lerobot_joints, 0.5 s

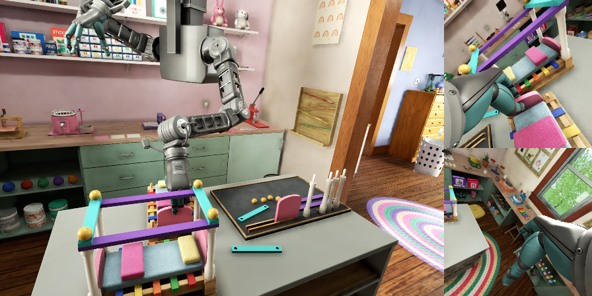R joints 112 15 -91 92 -105 86 -102, 544 49 517, 0 0 -100, 100 0 0, 96, tips 15 -12 123, 21 106 124, 4 106 125, -13 107 122. L joints 25 33 -13 73 7 -74 56, 602 502 119, -4 -3 -100, -61 -79 5, 0, tips 16 -36 124, 16 -57 125, 6 -45 65, -10 -42 57. Torso joints 604. Base. Camera 1006 909 507, -79 -51 -34, -56 82 6
{"right_j1.pos": 112.1, "right_j2.pos": 15.0, "right_j3.pos": -91.1, "right_j4.pos": 92.4, "right_j5.pos": -104.6, "right_j6.pos": 85.7, "right_j7.pos": -101.9, "right_grip.pos": 100, "right_thumb_x.pos": 14.9, "right_thumb_y.pos": -12.0, "right_thumb_z.pos": 123.1, "right_index_x.pos": 21.1, "right_index_y.pos": 105.6, "right_index_z.pos": 124.2, "right_middle_x.pos": 3.9, "right_middle_y.pos": 106.3, "right_middle_z.pos": 125.3, "right_ring_x.pos": -12.6, "right_ring_y.pos": 106.7, "right_ring_z.pos": 121.6, "left_j1.pos": 24.8, "left_j2.pos": 33.4, "left_j3.pos": -12.6, "left_j4.pos": 73.0, "left_j5.pos": 7.2, "left_j6.pos": -74.4, "left_j7.pos": 56.1, "left_grip.pos": 0, "left_thumb_x.pos": 15.7, "left_thumb_y.pos": -36.1, "left_thumb_z.pos": 123.8, "left_index_x.pos": 16.5, "left_index_y.pos": -57.2, "left_index_z.pos": 125.3, "left_middle_x.pos": 6.4, "left_middle_y.pos": -44.6, "left_middle_z.pos": 64.6, "left_ring_x.pos": -9.9, "left_ring_y.pos": -42.1, "left_ring_z.pos": 57.3, "t1.pos": 604.4, "forward.pos": 0.0, "left.pos": 0.0, "turn_left.pos": 0.0}

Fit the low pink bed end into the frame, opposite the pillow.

{"right_j1.pos": 112.1, "right_j2.pos": 15.0, "right_j3.pos": -91.0, "right_j4.pos": 92.4, "right_j5.pos": -104.6, "right_j6.pos": 85.7, "right_j7.pos": -101.9, "right_grip.pos": 100, "right_thumb_x.pos": 14.9, "right_thumb_y.pos": -12.0, "right_thumb_z.pos": 123.1, "right_index_x.pos": 21.1, "right_index_y.pos": 105.6, "right_index_z.pos": 124.2, "right_middle_x.pos": 3.9, "right_middle_y.pos": 106.3, "right_middle_z.pos": 125.3, "right_ring_x.pos": -12.6, "right_ring_y.pos": 106.7, "right_ring_z.pos": 121.6, "left_j1.pos": 24.6, "left_j2.pos": 33.3, "left_j3.pos": -12.8, "left_j4.pos": 72.7, "left_j5.pos": 6.5, "left_j6.pos": -73.5, "left_j7.pos": 56.6, "left_grip.pos": 0, "left_thumb_x.pos": 16.6, "left_thumb_y.pos": -41.2, "left_thumb_z.pos": 122.6, "left_index_x.pos": 17.2, "left_index_y.pos": -51.7, "left_index_z.pos": 123.6, "left_middle_x.pos": 6.4, "left_middle_y.pos": -45.0, "left_middle_z.pos": 64.1, "left_ring_x.pos": -9.8, "left_ring_y.pos": -41.3, "left_ring_z.pos": 57.9, "t1.pos": 604.4, "forward.pos": 0.0, "left.pos": 0.0, "turn_left.pos": 0.0}
